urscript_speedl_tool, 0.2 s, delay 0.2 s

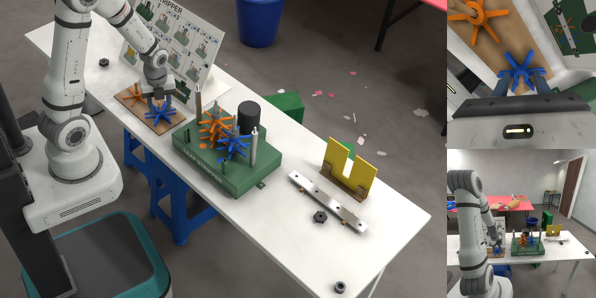R -202 1205 1240, 0 100 0, 97 0 23, 48. Base. Camera 1252, 1 75 66, 100 -1 0

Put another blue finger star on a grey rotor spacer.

speedl(in_tool([0.000, 0.000, 0.000, 0.00, 0.00, 0.00]), a=5)
rq_move(210)
set_base([0.000, 0.000, 0.00])
